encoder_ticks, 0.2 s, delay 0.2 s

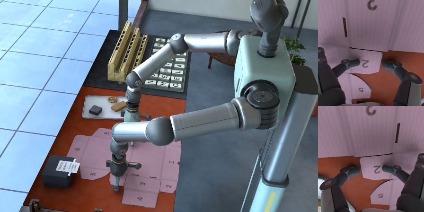R joints 73 26 -107 69 -59 -4 44, 572 -173 2, 1 7 -100, 0 100 7, 48, tips 0 -34 128, 23 103 129, 0 32 131, -23 103 129. L joints 81 21 -123 71 -49 5 54, 573 156 2, 1 -7 -100, -1 100 -7, 48, tips 0 34 128, 23 -103 129, 0 -32 130, -23 -103 129. Torso joints 896. Base. Camera 367 1333 1344, 4 -80 -60, -99 -11 8
2878,2338,835,2831,1377,2008,2549,48,0,-34,128,23,103,129,0,32,131,-23,103,129,2966,2282,650,2853,1486,2104,2667,48,0,34,128,23,-103,129,0,-32,130,-23,-103,129,896,0,0,2048

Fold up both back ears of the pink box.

2874,2322,840,2823,1374,2007,2555,48,0,-33,129,23,103,128,0,32,130,-23,103,128,2959,2263,658,2839,1483,2107,2672,48,0,34,130,23,-103,129,0,-32,130,-23,-103,129,896,0,0,2048
